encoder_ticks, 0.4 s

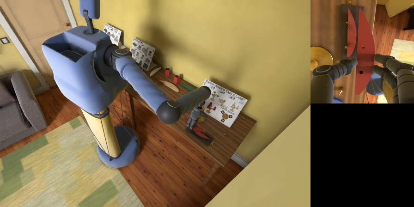R joints 82 117 -103 115 -72 -7 -85, 247 -822 958, -4 -1 -100, -99 15 4, 38, tips 0 -23 176, 15 37 177, -15 37 177. Torso joints 853. Base. Camera -588 -1023 2082, 55 39 -74, 58 -82 0
2985,3378,875,3353,1228,1967,1087,38,0,-23,176,15,37,177,-15,37,177,853,0,0,2048

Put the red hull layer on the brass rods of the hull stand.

2980,3357,880,3312,1232,1979,1067,23,0,-11,172,15,26,175,-15,25,174,853,0,0,2048
